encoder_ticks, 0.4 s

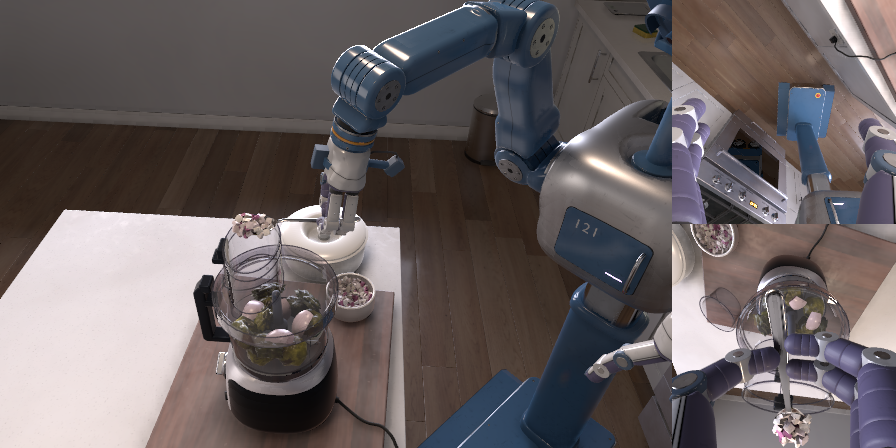R joints 160 0 72 -8 -77 -57, 597 -256 455, 16 -14 -98, 52 85 -4, 3, tips 0 -12 130, 12 9 130, -12 9 131. L joints 162 0 71 0 -90 90, 546 225 471, 0 0 -100, 0 -100 0, 126, tips 0 75 145, 12 -74 147, -12 -74 147. Torso joints 837. Camera 1008 227 988, -51 -57 -65, -75 66 1
3864,2045,2868,1955,1168,1395,3,0,-12,130,12,9,130,-12,9,131,3890,2047,2859,2049,1028,3072,126,0,75,145,12,-74,147,-12,-74,147,837

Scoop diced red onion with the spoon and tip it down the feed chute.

3879,2138,2861,2047,1167,1344,0,0,-7,127,12,6,129,-12,7,131,3889,2048,2858,2048,1028,3072,126,0,75,145,12,-74,147,-12,-74,147,837
